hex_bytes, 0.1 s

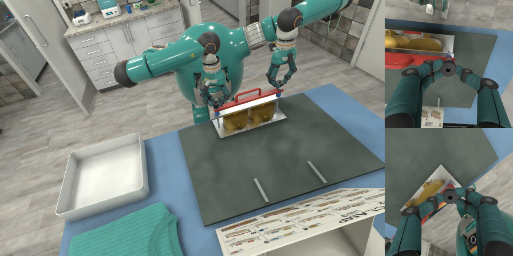R 2 514 650, 0 100 1, -89 0 46, 19, tips 0 -18 145, 12 19 146, -12 19 146. L 262 512 716, -1 100 0, 96 0 27, 19, tips 0 19 144, 12 -18 146, -12 -17 146. Base. Camera 686, -13 70 71, 98 18 0

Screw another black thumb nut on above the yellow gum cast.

800800800800800800F6C8008008008008008008008008007F67F981B800800800F68800800800800800800800800800800800800
